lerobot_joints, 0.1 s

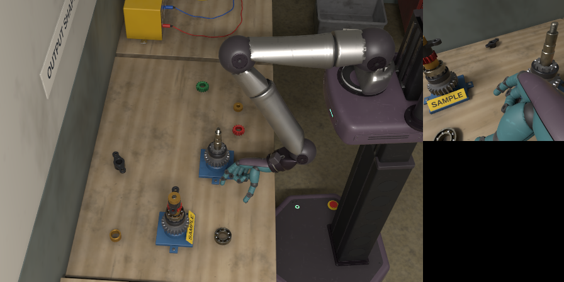R joints 0 91 23 122 15 -91 39, 411 145 94, 49 48 -73, 71 -71 0, 51, tips 15 2 125, 15 91 125, 6 43 74, -10 40 66, -21 40 59. Torso joints 913. Base. Camera 576 1091 1536, -6 -62 -78, -100 7 2
{"j1.pos": 0.1, "j2.pos": 90.8, "j3.pos": 23.3, "j4.pos": 122.1, "j5.pos": 15.1, "j6.pos": -90.5, "j7.pos": 39.3, "grip.pos": 53, "thumb_x.pos": 15.4, "thumb_y.pos": 1.5, "thumb_z.pos": 124.5, "index_x.pos": 15.3, "index_y.pos": 91.4, "index_z.pos": 125.5, "middle_x.pos": 6.1, "middle_y.pos": 43.1, "middle_z.pos": 74.4, "ring_x.pos": -9.7, "ring_y.pos": 40.2, "ring_z.pos": 65.9, "little_x.pos": -21.0, "little_y.pos": 39.6, "little_z.pos": 59.1, "t1.pos": 913.4, "forward.pos": 0.0, "left.pos": 0.0, "turn_left.pos": 0.0}

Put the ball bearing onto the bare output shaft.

{"j1.pos": -4.8, "j2.pos": 93.6, "j3.pos": 23.0, "j4.pos": 114.3, "j5.pos": 10.9, "j6.pos": -84.8, "j7.pos": 36.8, "grip.pos": 52, "thumb_x.pos": 15.5, "thumb_y.pos": 1.6, "thumb_z.pos": 124.6, "index_x.pos": 15.4, "index_y.pos": 91.2, "index_z.pos": 125.5, "middle_x.pos": 6.2, "middle_y.pos": 43.2, "middle_z.pos": 73.7, "ring_x.pos": -9.8, "ring_y.pos": 40.4, "ring_z.pos": 65.5, "little_x.pos": -21.1, "little_y.pos": 38.6, "little_z.pos": 59.9, "t1.pos": 913.4, "forward.pos": -0.1, "left.pos": 0.0, "turn_left.pos": 0.0}
